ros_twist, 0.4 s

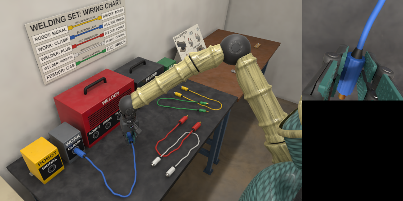R 754 -32 85, 9 -6 -99, 48 88 0, 25. Base. Camera 147 524 932, 52 -61 -60, -76 -64 0

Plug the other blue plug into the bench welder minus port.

twist: {linear: {x: 0.103, y: -0.025, z: -0.010}, angular: {x: 0.01, y: 0.02, z: 0.69}}
gripper: {position: 0.000}
cmd_vel: {linear: {x: 0.000, y: 0.000}, angular: {z: 0.000}}
